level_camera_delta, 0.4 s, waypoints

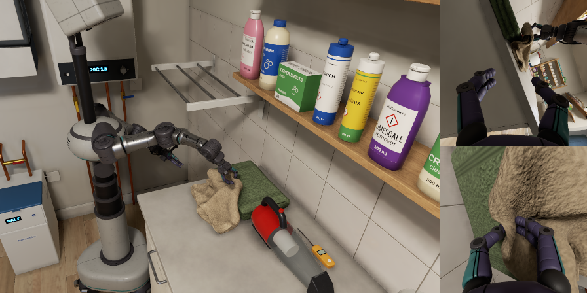R 97 765 1011, 55 84 -2, -80 51 -32, 7, tips 0 -12 96, 8 7 96, -8 7 96. L -146 820 1207, 74 8 -67, -28 -87 -41, 45, tips 0 29 96, 8 -28 97, -8 -28 97. Camera 843, 3 51 86, 100 -6 0

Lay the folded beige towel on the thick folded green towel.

R504499502500500500528t500489500i500515501m500516500 L500500500500500500501t500500500i500500500m500500500
